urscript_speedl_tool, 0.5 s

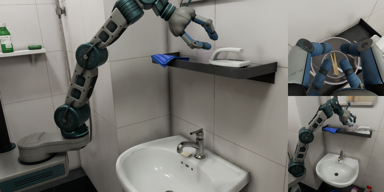R 224 75 919, 80 60 -5, -48 57 -67, 31, tips 0 -26 158, 25 0 157, 0 24 157, -25 0 158. Camera 593, -2 27 96, 100 6 0

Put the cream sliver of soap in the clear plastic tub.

speedl(in_tool([0.022, -0.005, -0.037, 0.05, 0.06, -0.01]), a=5)
rq_move(183)
set_thumb([0.000, -0.013, 0.000])
set_index([0.013, 0.000, 0.001])
set_middle([0.000, 0.014, 0.001])
set_ring([-0.013, 0.000, -0.001])
